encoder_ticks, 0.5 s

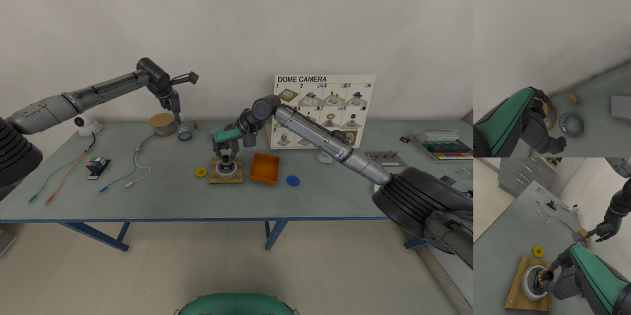R joints 75 24 -61 88 75 -67 -23, 563 36 786, 2 2 -100, 27 96 3, 9, tips 15 30 125, 16 63 126, 7 45 63, -10 43 56, -22 42 51. L joints 102 31 -89 59 60 -61 50, 758 233 820, 0 0 -100, -97 -25 0, 47, tips 15 -4 123, 15 -89 124, 6 -44 74, -10 -40 66, -21 -39 59. Torso joints 141. Base. Head 0 32. Camera 203 0 1175, 67 0 -74, 0 -100 0
2907,2322,1351,3045,2905,1290,1791,9,15,30,125,16,63,126,7,45,63,-10,43,56,-22,42,51,3205,2406,1034,2723,2734,1349,2617,47,15,-4,123,15,-89,124,6,-44,74,-10,-40,66,-21,-39,59,141,0,0,2048,2048,2415

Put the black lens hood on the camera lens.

2925,2318,1354,3048,2906,1265,1804,16,15,26,124,16,68,126,7,44,68,-10,42,60,-21,41,53,3205,2404,1034,2720,2735,1349,2615,47,15,-4,124,15,-89,124,6,-44,74,-10,-40,66,-21,-39,59,141,0,0,2048,2048,2415
